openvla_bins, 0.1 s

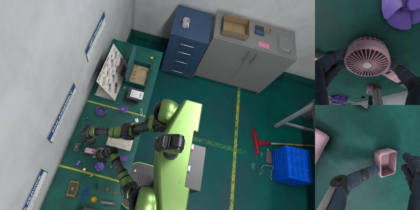R -556 286 1847, -29 13 95, -41 -91 0, 42, tips 0 11 133, 12 71 147, -12 71 147. L -458 389 1793, -27 13 95, -89 33 -30, 74, tips 0 46 145, 12 -44 147, -12 -45 147. Base. Camera 2666, 14 -43 -89

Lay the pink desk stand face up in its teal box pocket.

128 128 130 128 128 128 85 128 128 128 128 128 128 128 128 128 128 128 128 128 128 128 121 128 128 128 128 128 128 128 128 128 128 128 128
